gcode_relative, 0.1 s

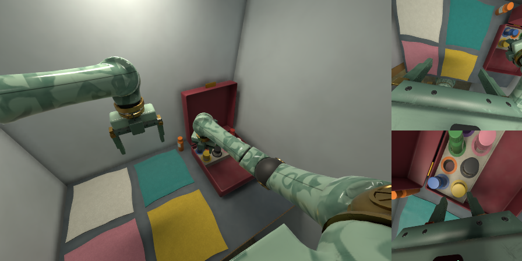R 546 -297 121, 16 -17 -97, -74 -67 -1, 47. L 475 -27 355, 0 0 -100, 0 -100 0, 110. Camera 110 -36 697, 68 -32 -66, -43 -90 0

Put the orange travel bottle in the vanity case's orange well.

T1 G91 G1 X-1.0 Y3.9 Z5.4 A-1.3 B-1.3 C0.4 S43.9
